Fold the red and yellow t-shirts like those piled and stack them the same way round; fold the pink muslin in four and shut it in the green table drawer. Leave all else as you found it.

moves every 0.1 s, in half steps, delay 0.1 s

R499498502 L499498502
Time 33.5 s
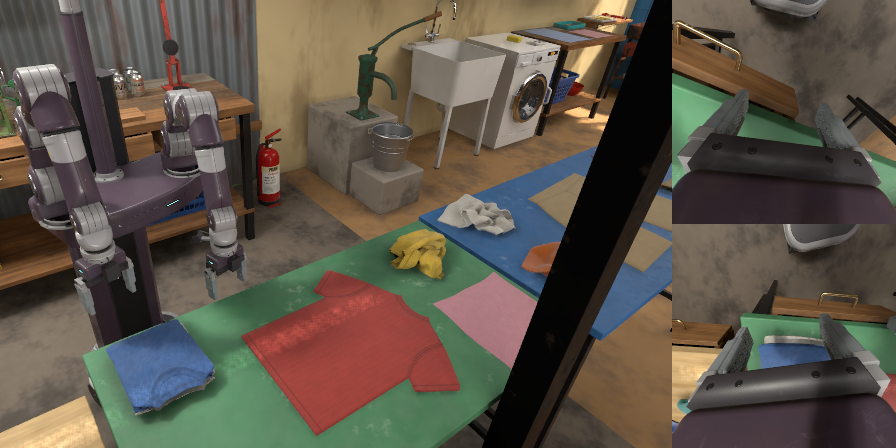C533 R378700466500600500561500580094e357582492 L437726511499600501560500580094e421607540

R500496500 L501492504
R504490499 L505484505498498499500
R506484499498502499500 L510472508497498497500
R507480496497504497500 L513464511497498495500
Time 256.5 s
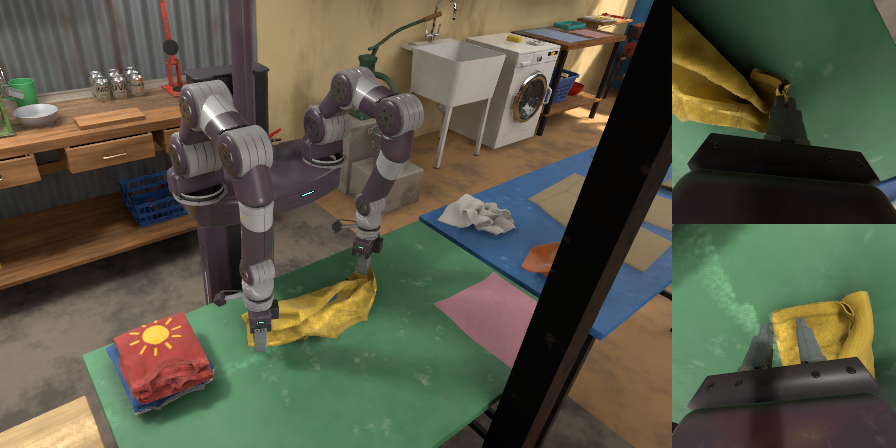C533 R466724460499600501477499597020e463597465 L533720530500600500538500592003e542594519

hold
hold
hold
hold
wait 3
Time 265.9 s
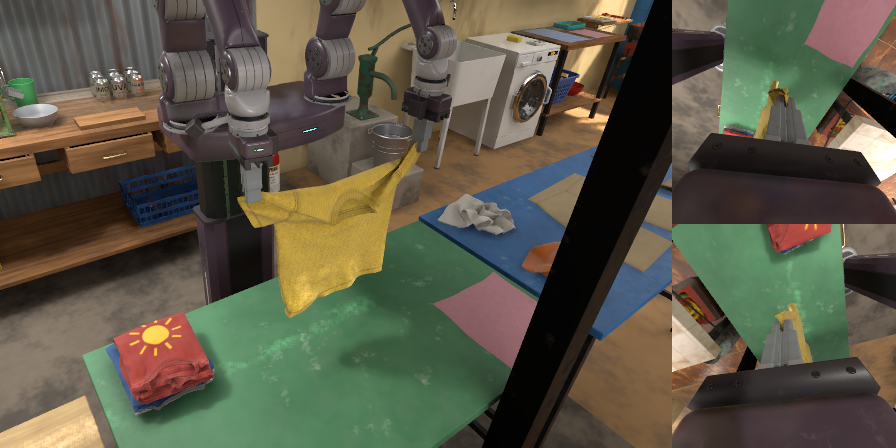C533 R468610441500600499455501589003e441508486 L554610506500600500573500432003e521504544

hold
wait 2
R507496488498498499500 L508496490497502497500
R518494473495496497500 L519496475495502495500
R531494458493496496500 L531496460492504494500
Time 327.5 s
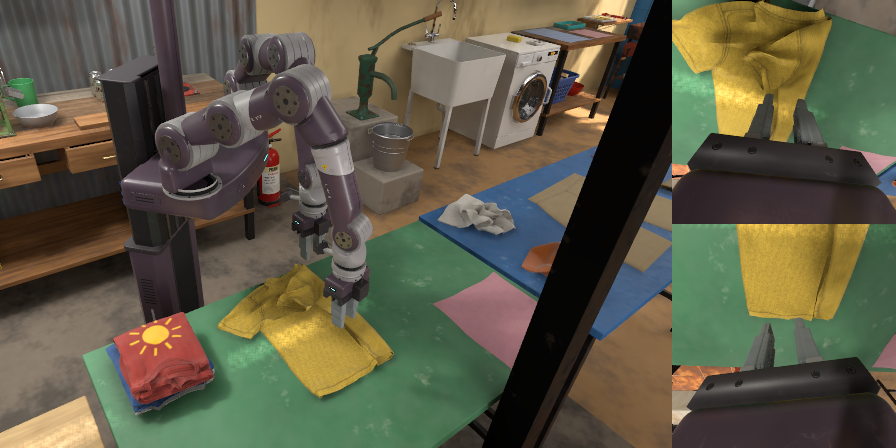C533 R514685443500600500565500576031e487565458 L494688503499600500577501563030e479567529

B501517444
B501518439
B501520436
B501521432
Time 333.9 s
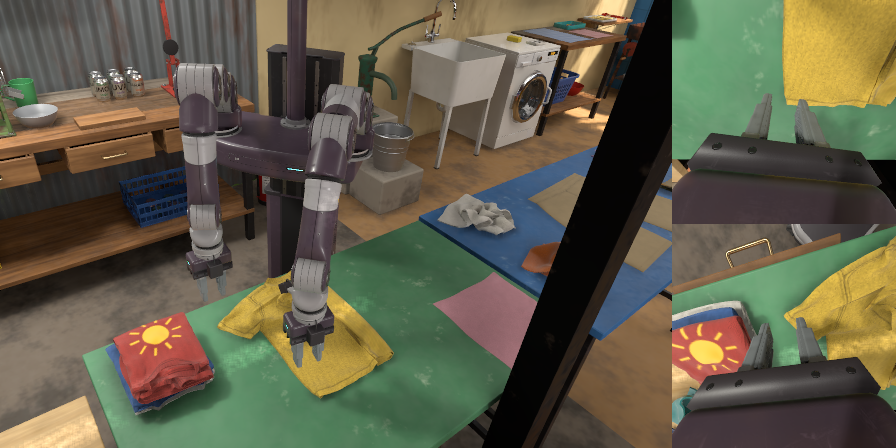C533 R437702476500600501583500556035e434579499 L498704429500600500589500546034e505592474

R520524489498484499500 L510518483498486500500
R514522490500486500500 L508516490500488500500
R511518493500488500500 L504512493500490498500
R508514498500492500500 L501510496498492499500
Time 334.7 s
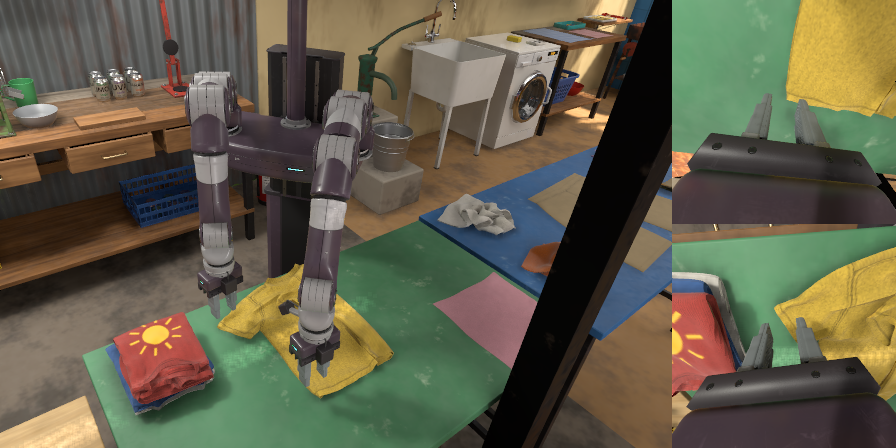C533 R443710472500600500572500570035e439588497 L501710424500600500581500559034e507602472

hold
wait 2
R499498502 L496496501
R497498503
L497496503
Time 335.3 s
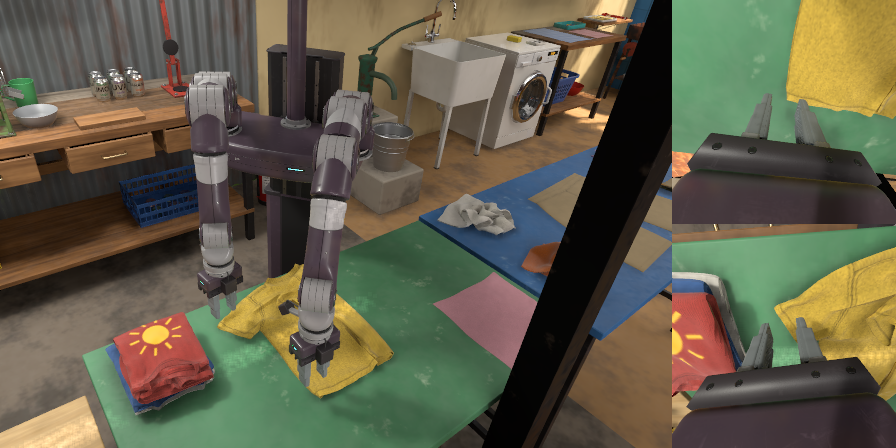C533 R442710472500600500572500570035e439588497 L500710424500600500581500559034e507602473

hold
L499498502
hold
R499502502 L503500503
R499508502500498500500 L508506506
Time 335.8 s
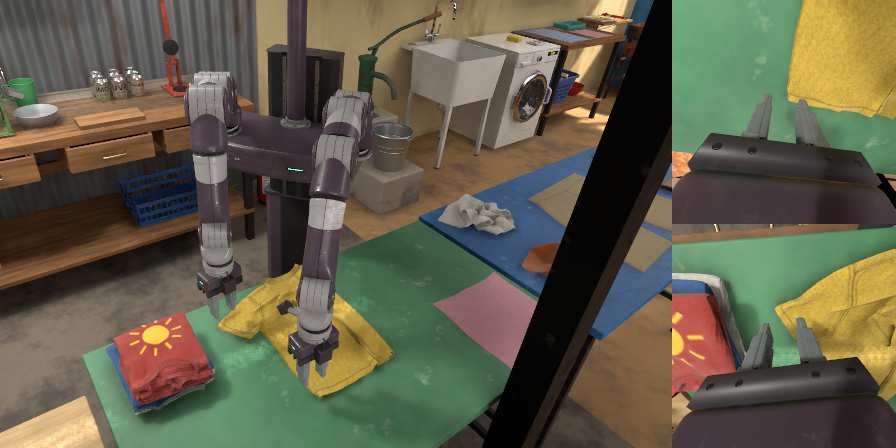C533 R442710472500600500572500570035e438588497 L500710424500600500581500559034e506602473

R499512502 L513514509
R499518502500496500500 L515522511
R499522504 L513524511
R499524504500498500500 L509526510
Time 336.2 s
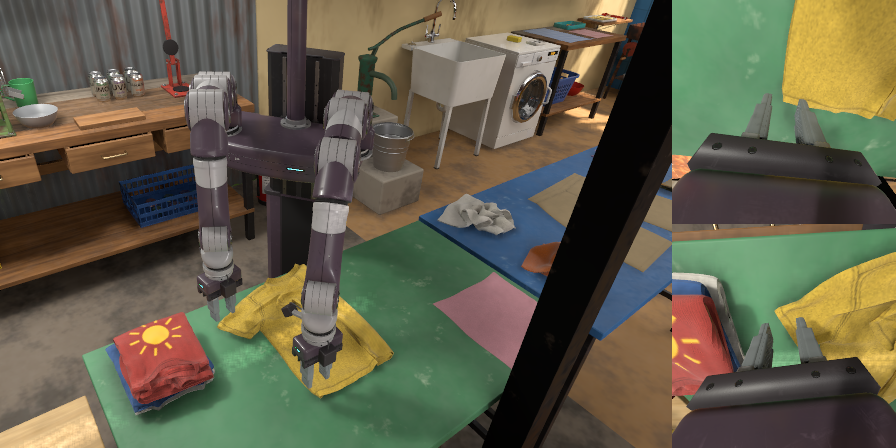C533 R442713472500600500570500571035e438591496 L502713426500600500581500559034e508604472

R498524500498498500500 L506526507
R499526502 L505528505
R499524502 L503526503
R497522503 L501522504
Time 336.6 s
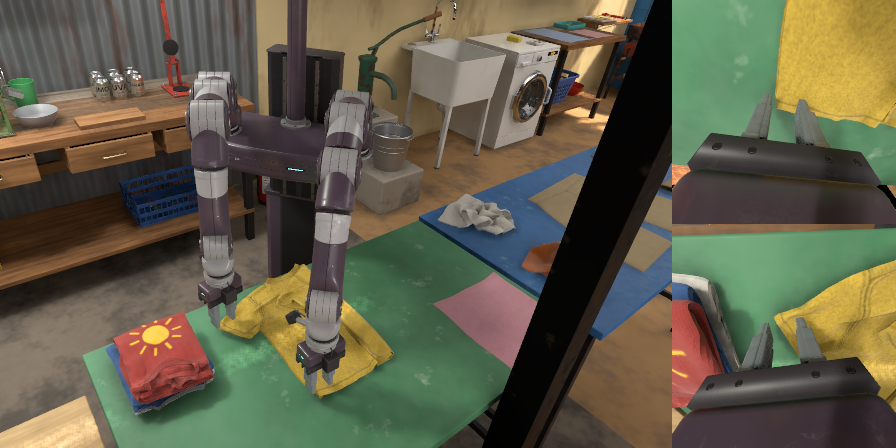C533 R442719472500600500569500572035e439596495 L504720427500600500581500559034e509609472

R499516502 L499516502
R499508504
hold
hold
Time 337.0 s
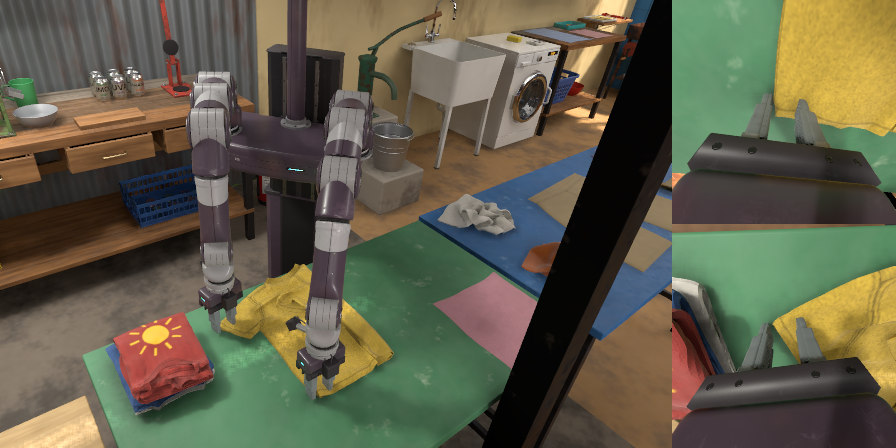C533 R442723472500600500569500572035e438600495 L504724427500600500581500559034e509613473

hold
L500500502
R498500500 L500502502
R499504502 L500502502
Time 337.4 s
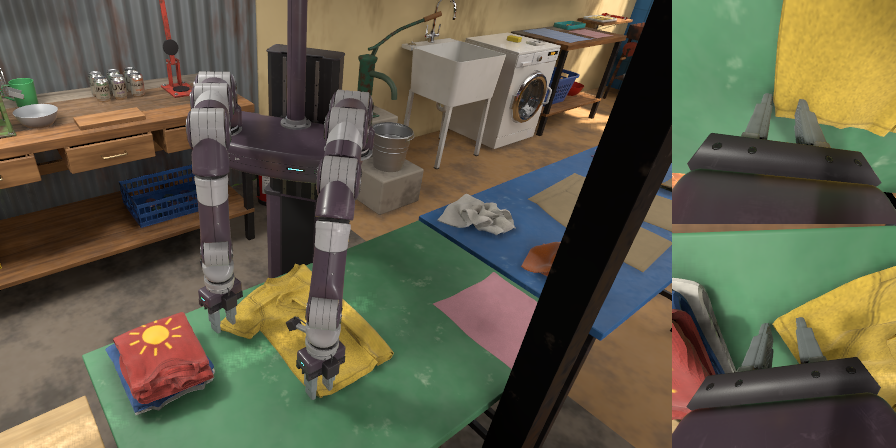C533 R441723472500600500569500572035e438600495 L504724427500600500581500559034e509613473

R500504502 L499502502
R500504502 L499504502
L499504502
R499504502
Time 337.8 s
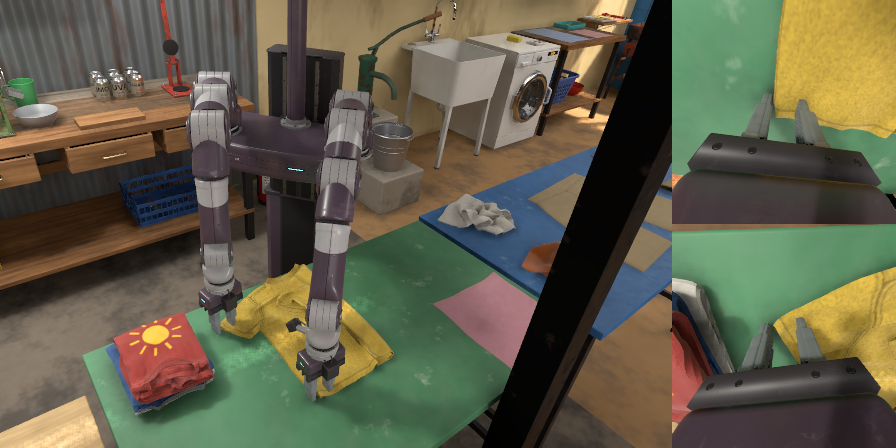C533 R442724472500600500569500572034e438601495 L504725427500600500581500559034e509614473

L501504504502500500500
hold
R499502502 L499504502500500500500
hold
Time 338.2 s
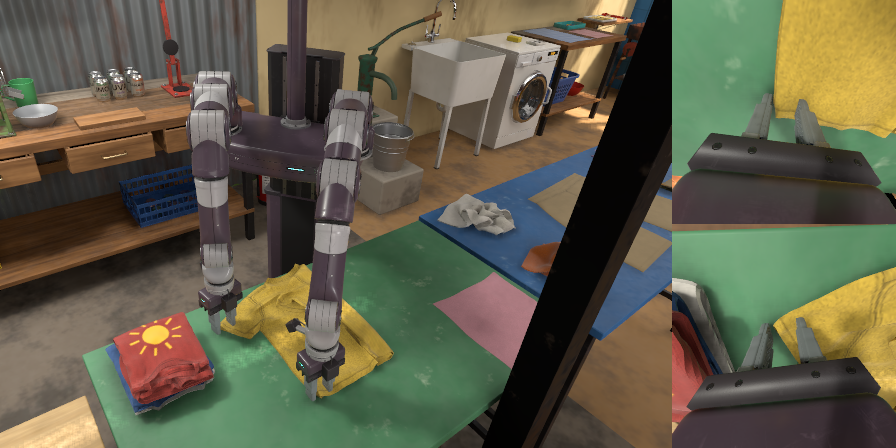C533 R441724472500600500569500572035e438601495 L504725427500600500581500559034e509615473

hold
R499502502500500500465 L499504504500500500466
hold
hold
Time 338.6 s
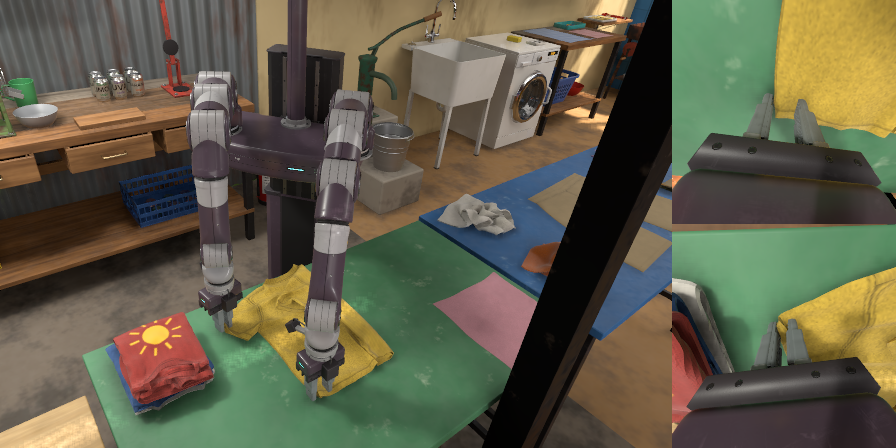C533 R442724472500600500569500572003e438601495 L504725427501600500581499559017e509615473

hold
R499504502
L501504504
hold
R499502502
hold
R499504502
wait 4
R499502502
hold
hold
R500496502 L501502504
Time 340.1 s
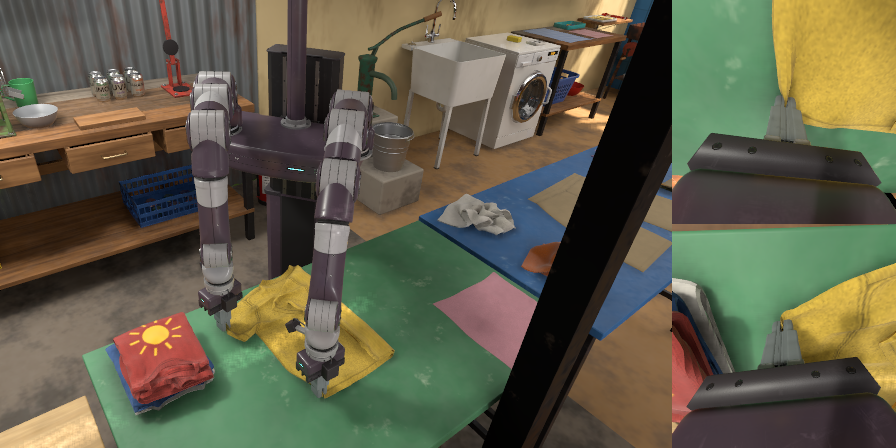C533 R442724472500600500569500572003e438601495 L504725427501600500581499559003e509615473

R501488504502502500500 L501498504
R501478504503504497500 L501494504501500498500
R503470503503504495500 L501490504
R508462506504504493500 L501486504501500498500
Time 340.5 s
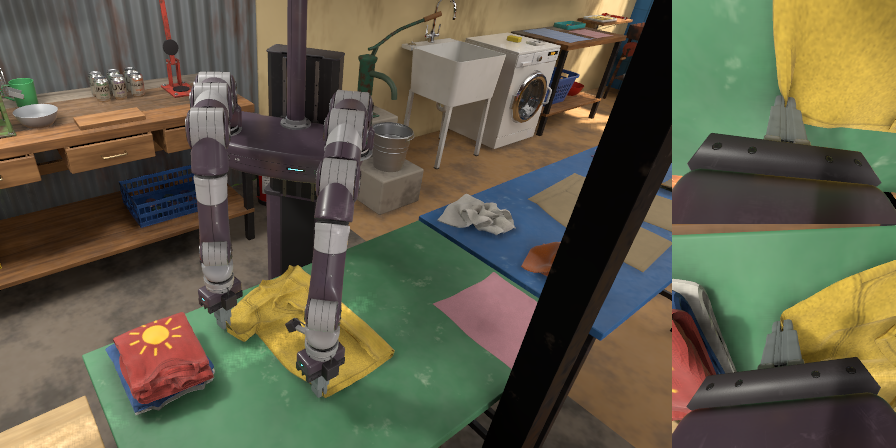C533 R442721472501600501570498571003e438599495 L504725427501600501581499559003e509614473

R511456510506504492500 L503484505503500497500
R516452515506504492500 L503484505505500495500
R523452517506506492500 L506484507504500493500
R530454522508506492500 L508484506502500493500
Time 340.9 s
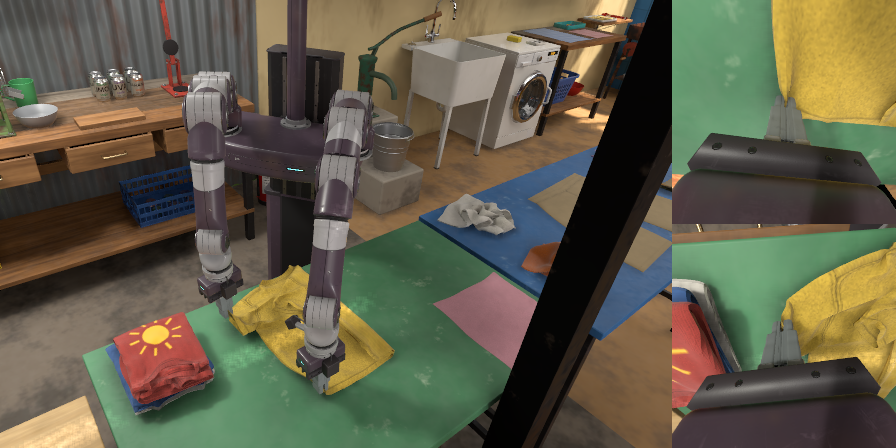C533 R444712474506600505572492569003e437590496 L505722428504600503581495559003e508612472

R533456525508506490500 L508486508503500495500
R538460528508506490500 L508488508505500495500
R542464531508506492500 L509488510505500495500
R545470534508506492500 L511488510504500493500
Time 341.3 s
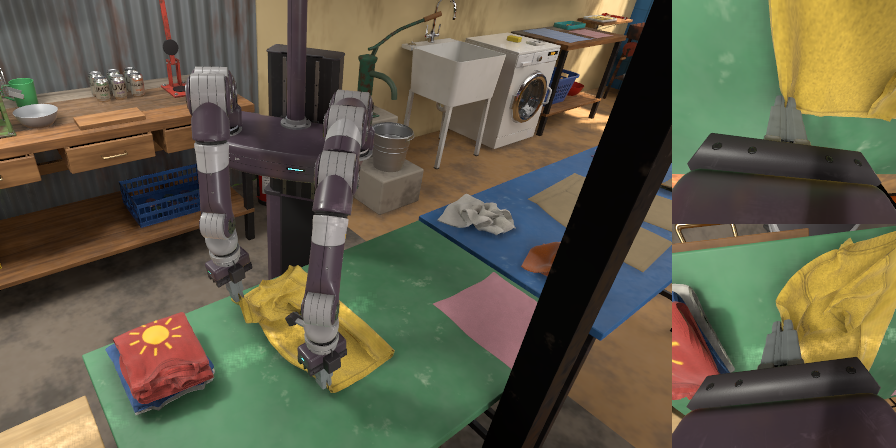C533 R451703479513599509575484565003e440581499 L507719429508599506580490559003e508610472

R546476536508506490500 L511490510502500493500
R548482538508506490500 L511492512503500495500
R550486537508506490500 L511494512505500495500
R552492537508506490500 L513496511504500493500
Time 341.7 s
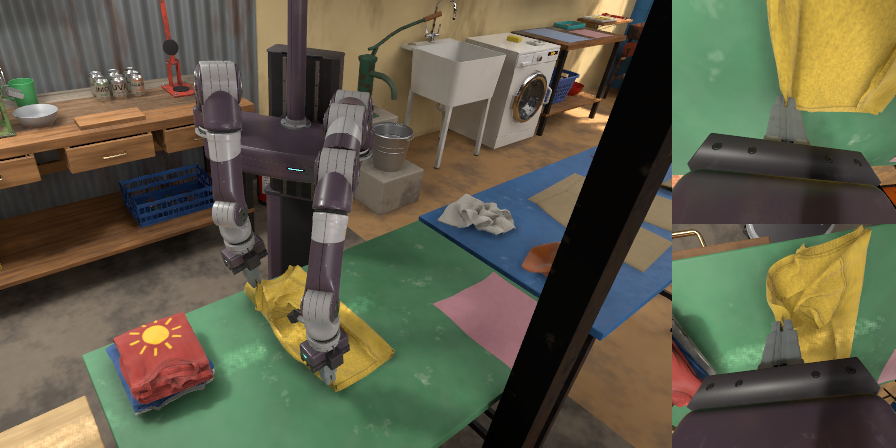C533 R461698487519597514576476560003e445577502 L509717431512599509580485558003e508608472

R551500539508506492500 L513498511504500493500
R548504538508506492500 L511498512505500495500
R548506536508506490500 L511498510503500495500
R546514536508506490500 L511500510502500493500
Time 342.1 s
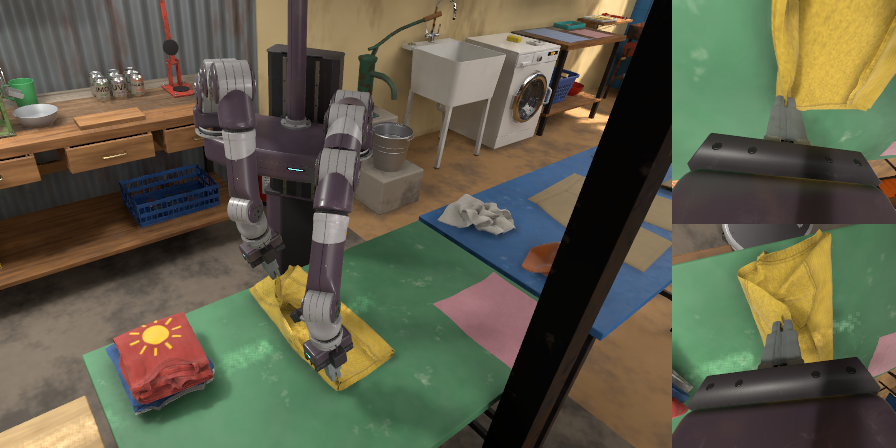C533 R473697495525595519577469555003e451577504 L512717433516598512579480558003e508609472

R543520535508506492500 L511502512504500493500
R539526532510506491500 L511504510504500493500
R536530528508506490500 L508506508504500493500
R531532525508506490500 L506506507
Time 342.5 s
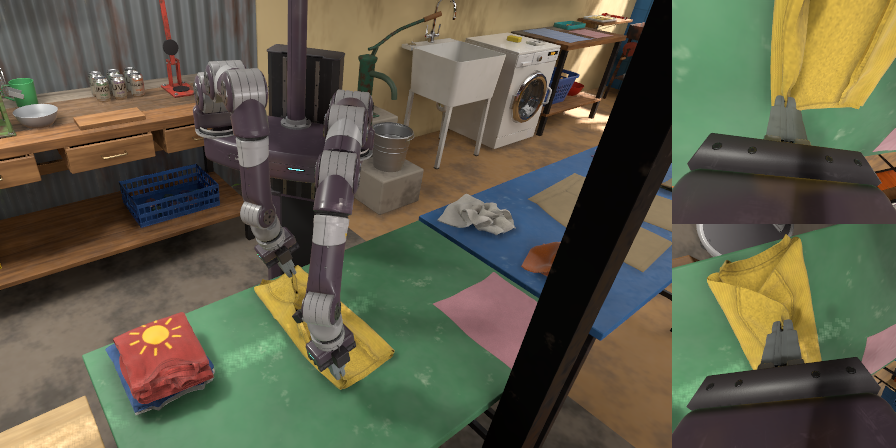C533 R482701502531592524578461549003e457582505 L515718434520597515578475557003e508611472

R526536521508506492500 L506506507503500495500
R518538516508506492500 L504506507504500493500
R513538513508506492500 L501506504504500493500
R509534510506504492500 L501506506503500495500
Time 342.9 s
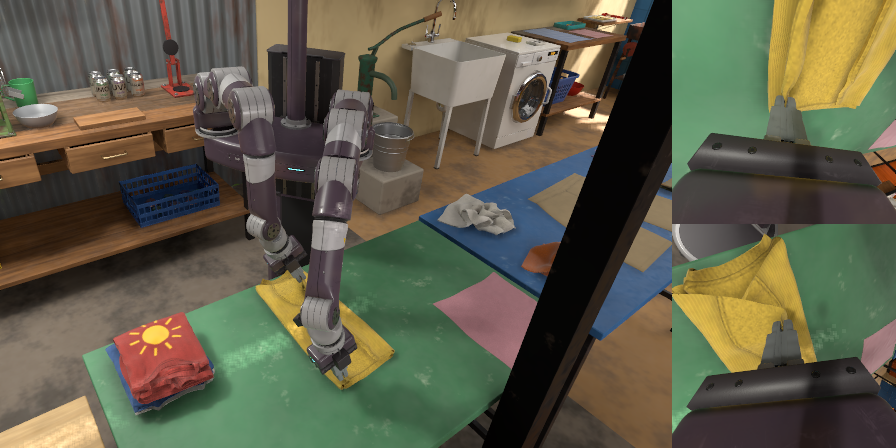C533 R488709506537588529577453543003e460591504 L516720435524595518577470556003e508614472

R504530507505504495500 L501504504501500496500
R501522506503504497500 L501504504
R501514504501502498500 L500502502501500498500
R499508502
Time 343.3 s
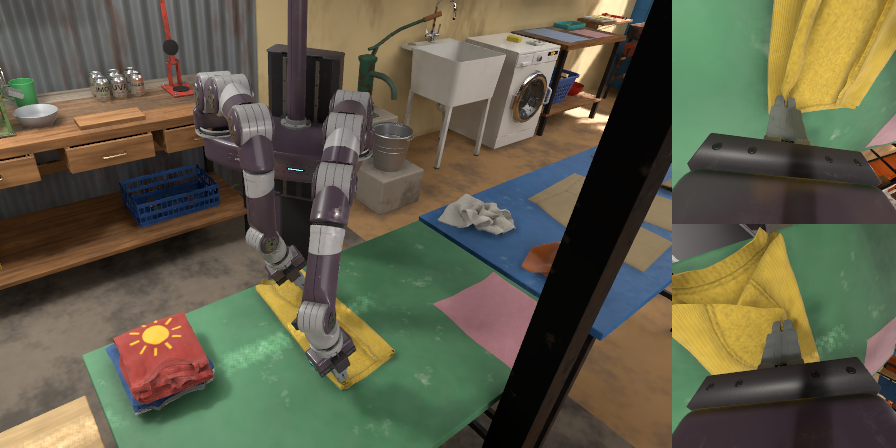C533 R490716508542585531576449539003e460599503 L517721436527594520576467556003e507617473

hold
R499498502
hold
R499498502500500500527 L499498502500500500527
hold
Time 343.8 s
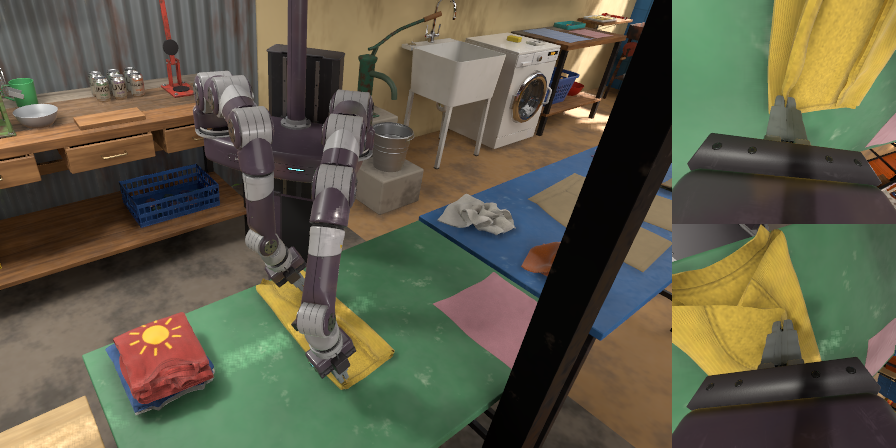C533 R490717508542585531576448539003e459601503 L517722436528594520576466555003e507618473

hold
hold
hold
hold
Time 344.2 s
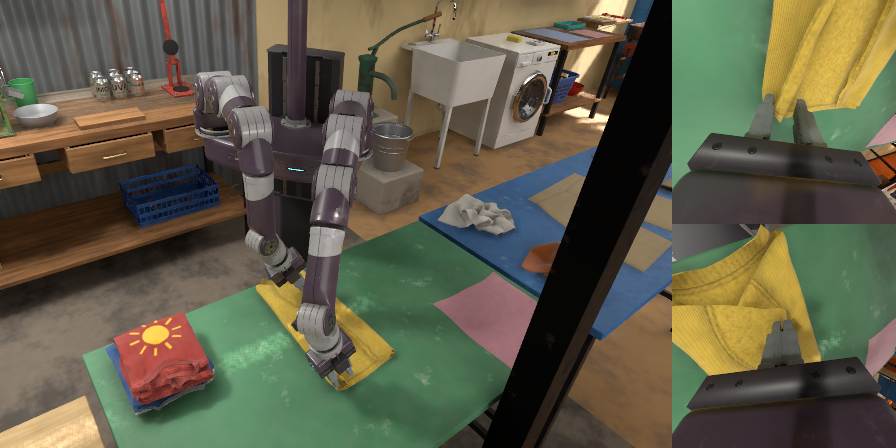C533 R490717508542585531576448539012e459601503 L517722436527594520576466555030e507619473

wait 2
R500500502
hold
R501500504 L501498504
R501500506500500498500 L501496506
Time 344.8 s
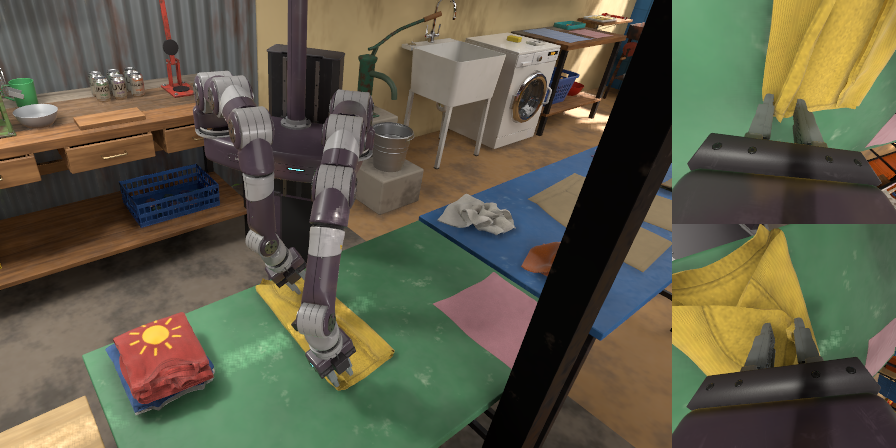C533 R490717507542585531576448539030e459601503 L517722436527594520576466555030e507619473

R504498507 L504496507
R506498507 L506498509
R506498509 L506498509
R511498510 L511498510
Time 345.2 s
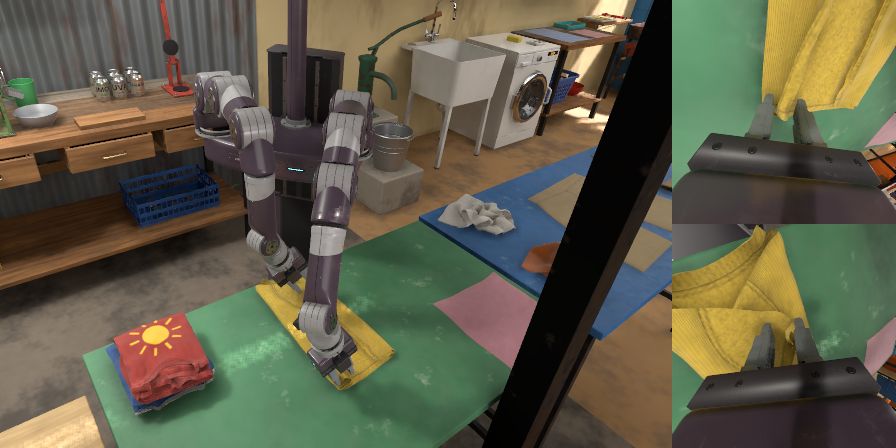C533 R491717508543585531576448539030e460601503 L518722437527594520576466555030e507617473

R513498513 L516496515
R514500515 L516496517
R513498513 L516496515
R513494511 L513494511
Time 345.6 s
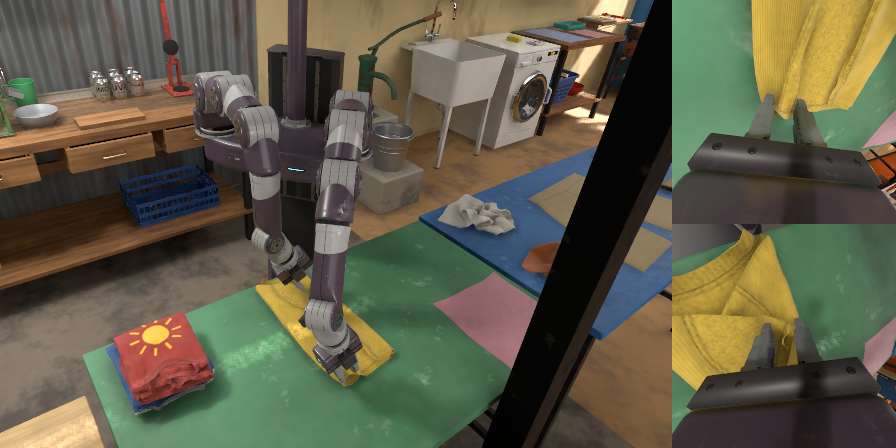C533 R494718511543585531576448539030e463601505 L521722439527594520576466555030e509614473

R511492510 L511490510
R508486508 L508482508
R508478506499500502500 L506476509
R505472505 L506472509499502502500
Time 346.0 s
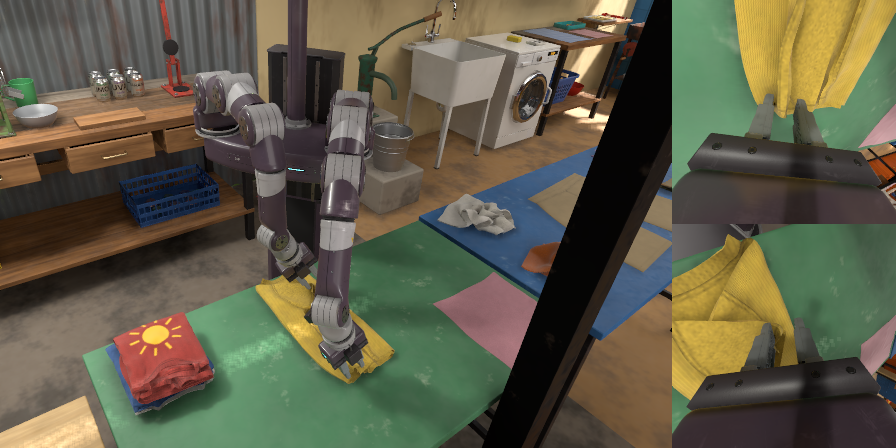C533 R497716512543585531576448539030e465599506 L524720441527594520576466555030e511611472

R500468502495500505500 L506466509499506504500
R488456493491500513500 L507454513497514511500
R475444483486500520500 L510442516494522516500
R467438475485500522500 L511432520494526520500
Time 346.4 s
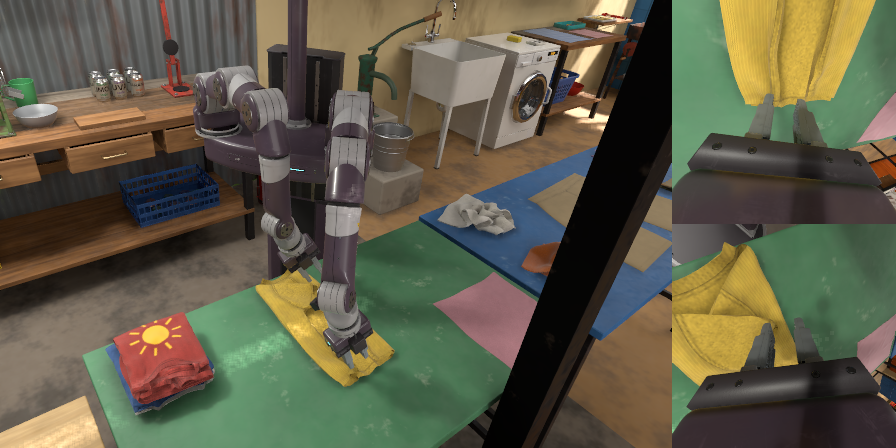C533 R496708512538588527579454540030e467590509 L525712442524596517581471552030e513600473

R462436470485500524500 L511428522494526520500
R463446466483502525500 L513434521494528518500
R462456464485502524500 L514442523495530515500
R464466463485502524500 L513448528495532514500
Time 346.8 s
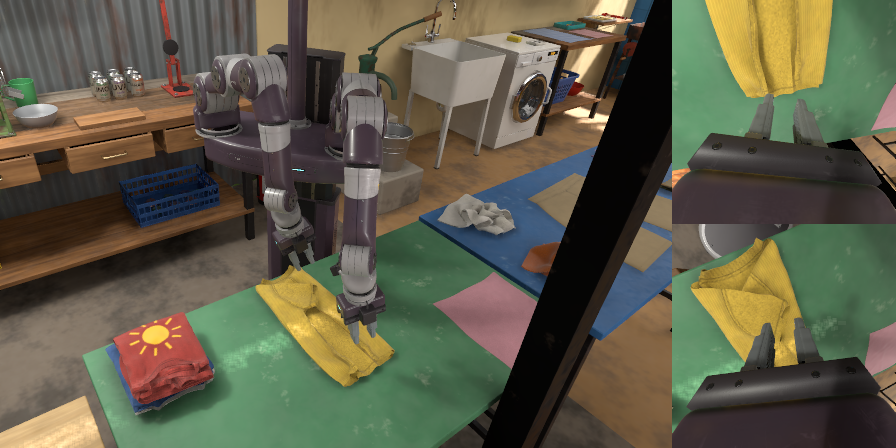C533 R489695505522596516585473544030e465574513 L528698447512599507593486535030e519580478

R466472461485502524500 L509454531495532514500
R471478464487502522500 L507462529497530511500
R474484467488502517500 L506470523498524509500
R479490474491502513500 L505478519499518506500
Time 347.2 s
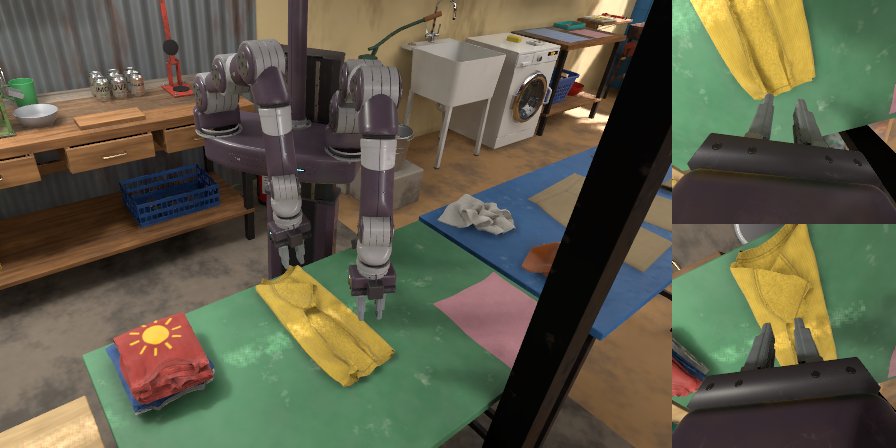C533 R483689496507600505589491545030e464568515 L530688452503600501599497512030e525568484

R485494481494502510500 L501486514499512504500
R491496490 L500492508
hold
R499498502498500500500
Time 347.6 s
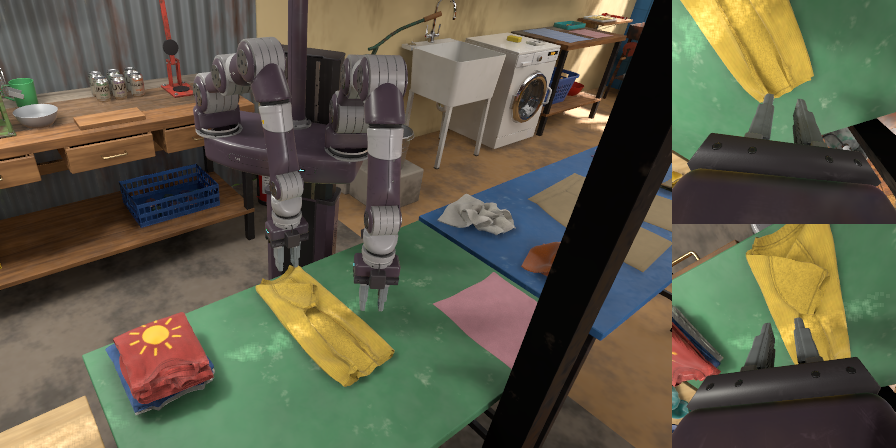C533 R480687491501600501590499544030e464567515 L531685455500600500600500502030e527565487

hold
hold
hold
B501499505
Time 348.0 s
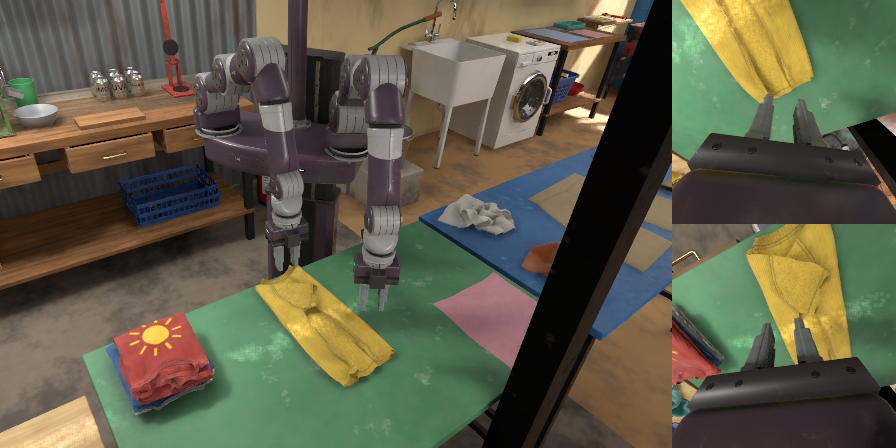C533 R480687491500600500590500544030e464567516 L531685455500600500600500502030e527565487

B501497514
B502494525
B504491535
B505489545
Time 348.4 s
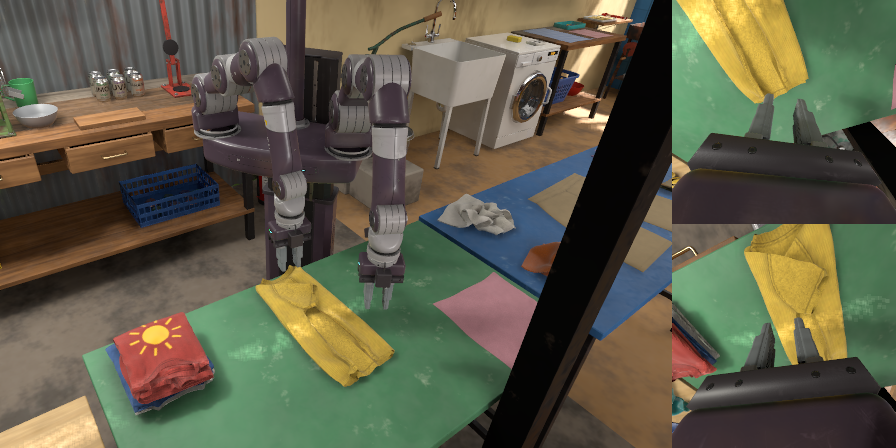C533 R482687492500600500588500548030e465567515 L535685457500600500600500506030e529565489

B505487553
B506486560
B507485566
B508483572
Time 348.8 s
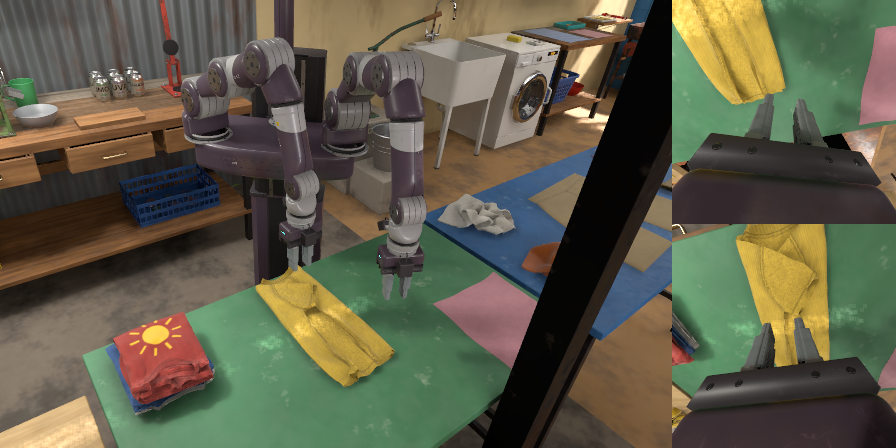C533 R489687493500600500579500561030e469567513 L547685467500600500597500522030e536565497

B508482576
B509482577
B509482578
B508482577
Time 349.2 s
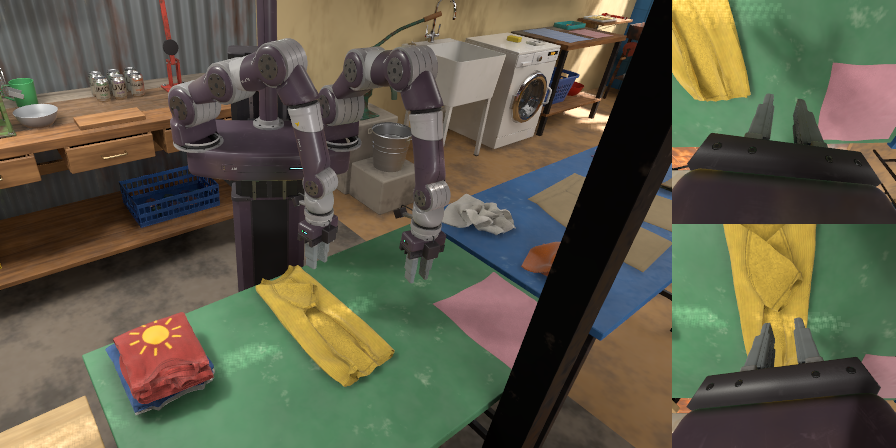C533 R500687496500600500563500578030e476567512 L562685485500600500590500544030e544565511

B508482575
B508483572
B507484567
B506486560
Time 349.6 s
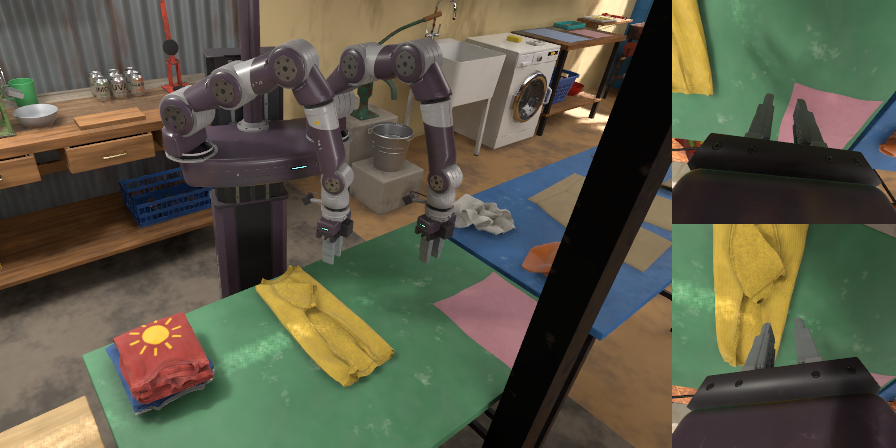C533 R509687503500600500543500590030e482567512 L572685506500600500577500564030e549565527

B506487552
B505489544
B503492535
B502494526
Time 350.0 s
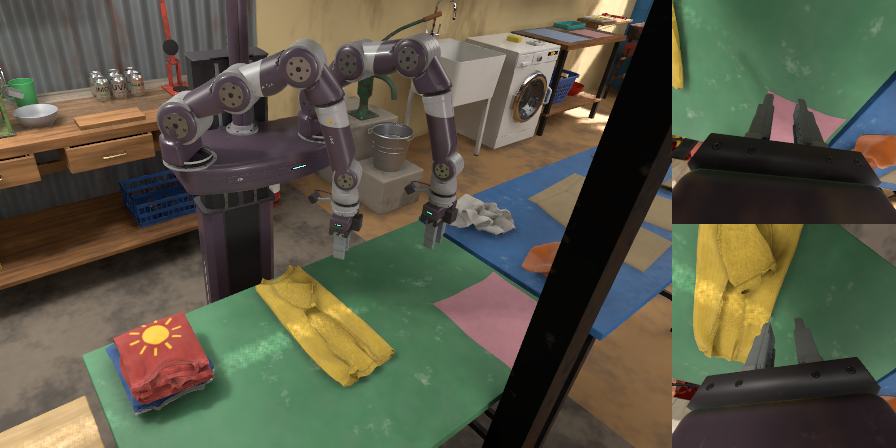C533 R515687508500600500528500596030e487567513 L577685521500600500566500575030e550565539

B502496515
hold
hold
hold
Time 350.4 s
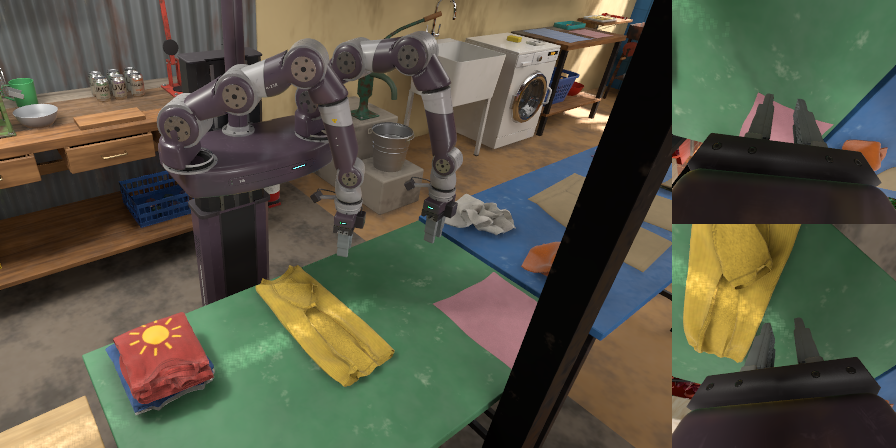C533 R517687510500600500523500597030e488567513 L577685527500600500562500579030e550565543

hold
R496498493500498500510 L495498495500504500510
R494498483500496500500 L494498485500508500500
R491500471500492500500 L492500477500514500500
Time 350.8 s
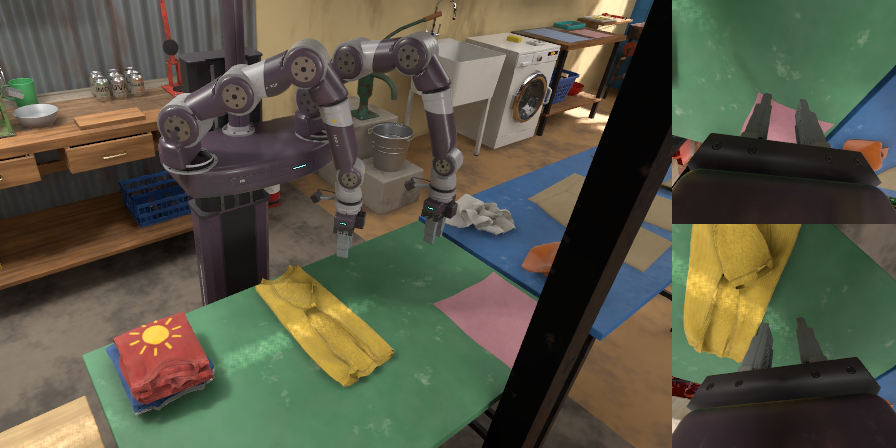C533 R517687509500600500522500597040e488567512 L577685526500600500563500578040e550565542

R491500463500490500500 L491502471500518500500
R490500457500488500500 L488502466500522498500
R488500451500486500500 L486502460500526498500
R488500443500486498500 L484502452500530500500
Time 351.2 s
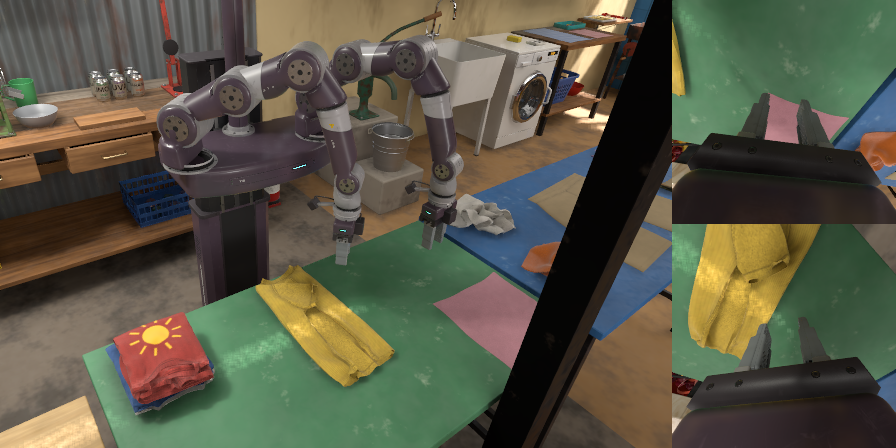C533 R515688501500600501515499599040e487567507 L576686520500600500573500569040e549566538

R489502439498484499500 L482504449500532500500
R491502436498482500500 L481506447500532500500
R491504438498482500500 L481508447500534500500
R492504442498482500500 L480506449498534499500
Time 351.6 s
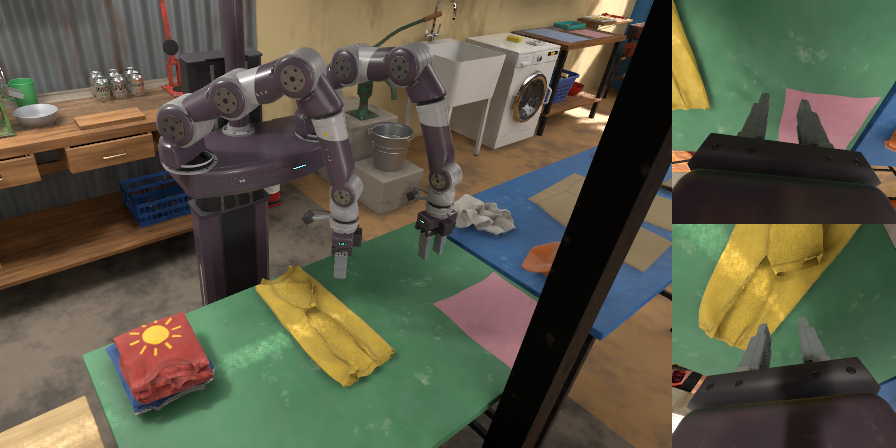C533 R514688488500600501502499600040e486568498 L573687508500600501587500550040e546569531

R493504444500482500500 L478506450498534499500
R493504444500482500500 L478506450500534500500
R495506444498482499500 L476508450500534500500
R499506445498484499500 L475510448498534500500
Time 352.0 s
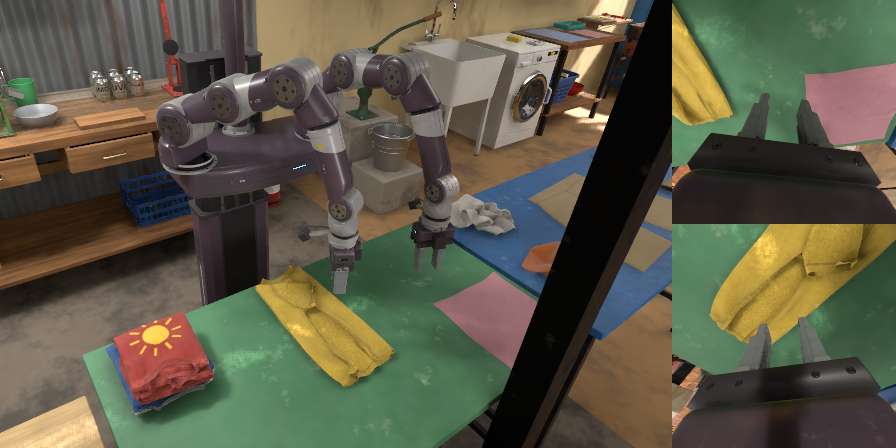C533 R513690475500600501488499599040e484571489 L569689497500600501597500525040e542573525

R499508447498484500500 L473512447498536500500
R499512445500484500500 L470512445500538500500
R501514444500484498500 L470514443500536498500
R501516446498484499500 L470514443498536499500
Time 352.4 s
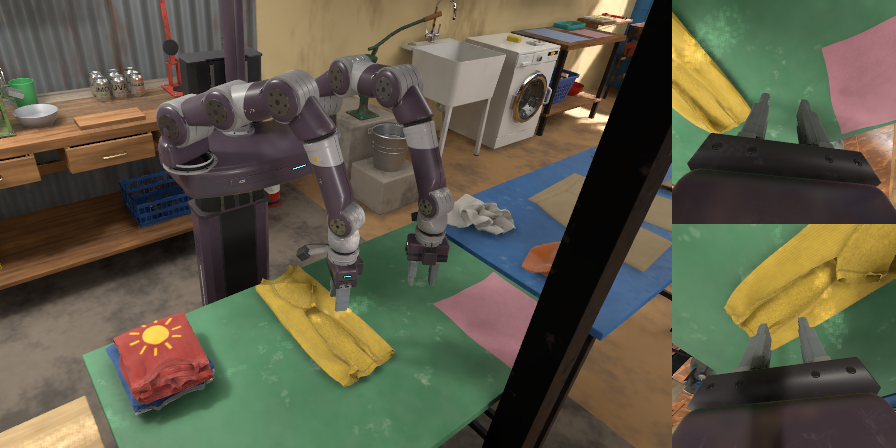C533 R513692463500600501476499597040e482576482 L564692485500600501600500497040e538578518

R500516449498484500500 L468514446498538500500
R501516454500484500500 L469516450500538500500
R504518458500482498500 L472516453500536500500
R505518460498484499500 L474516459498536500500
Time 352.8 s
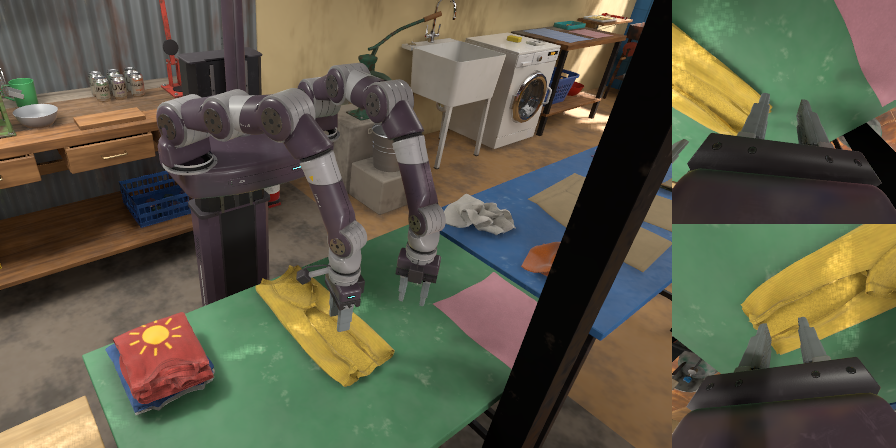C533 R514696451500600501464499593040e481583475 L557696473500600501595500468040e534585511

R504516466498484500500 L475516465498536500500
R506514474498486500500 L477514473498530499500
R507514478500490498500 L480514478498524499500
R506514480500492498500 L481516480500520500500
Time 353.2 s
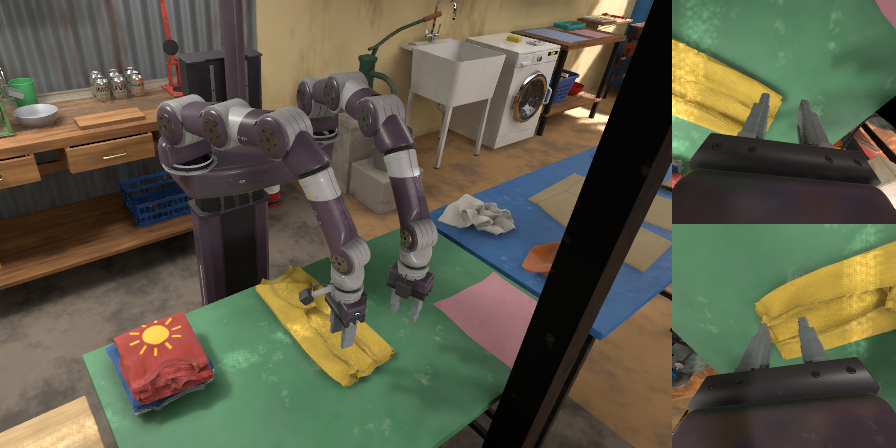C533 R515700443499600500452499588040e480590471 L552700464500600500583500445040e530592507

R506516480498494499500 L481514480500516500500
R506514480498494500500 L481514482498516500500
R504514483500494500500 L484514483498516500500
R505516486500494498500 L486514485500516500500
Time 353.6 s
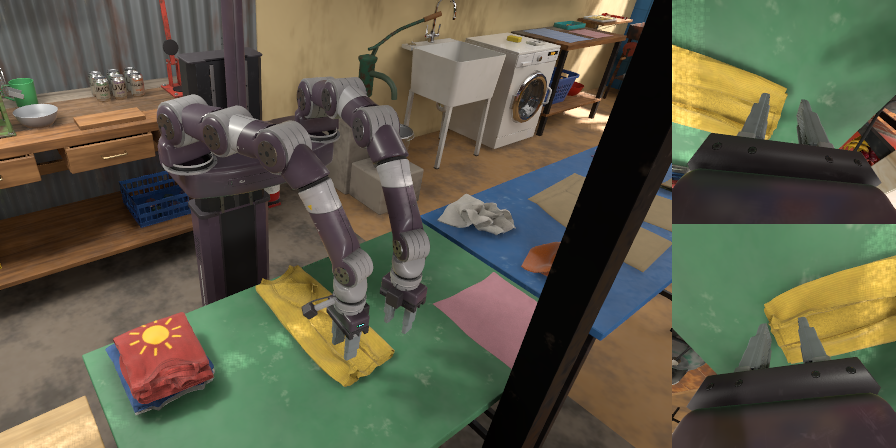C533 R517704438500600500447500585040e480597469 L548704459500600500575500434040e527597505

R505514488500494498500 L487514487500516500500
R504512491500494500500 L487514489498514499500
R502512493498494500500 L490512492498514499500
R501510496498496499500 L495510495500512500500
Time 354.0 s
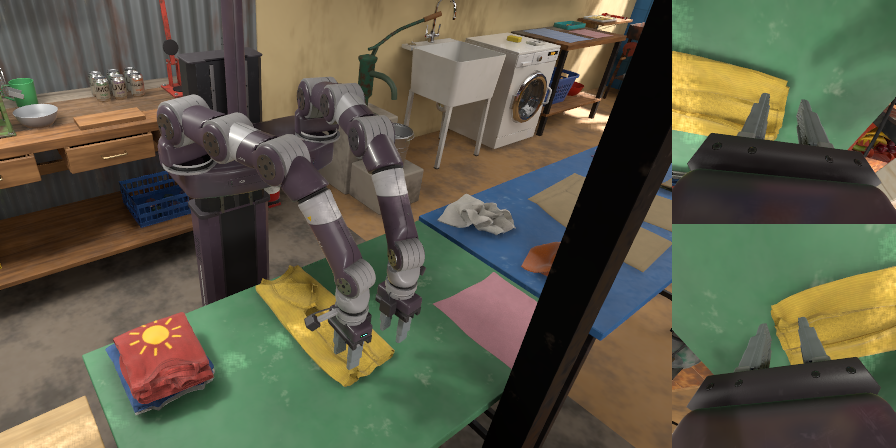C533 R519707435500600501443499582040e480603468 L546708456500600500566500425040e525602503

R503506497500496498500 L497506497500508500500
R502506500 L496506501500506500500
R500504500500498500500 L498502500500506500500
hold
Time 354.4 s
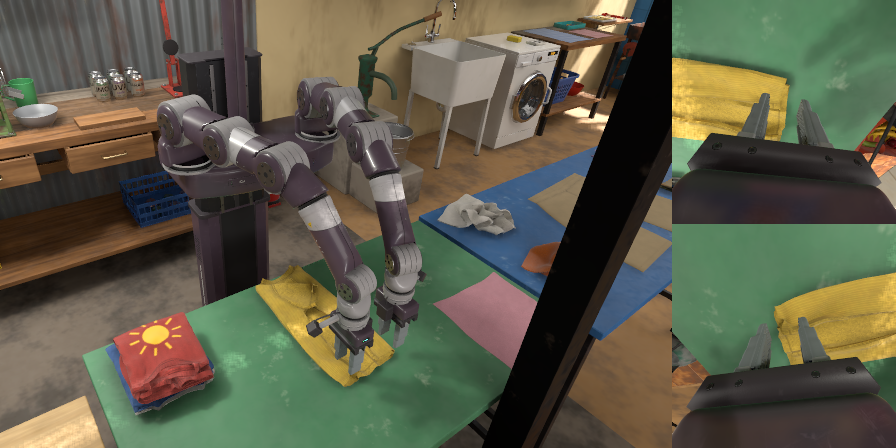C533 R519710434500600500441500581040e480606468 L545710455500600500561500420040e525605503

L499498502
hold
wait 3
L499498504
R499498504
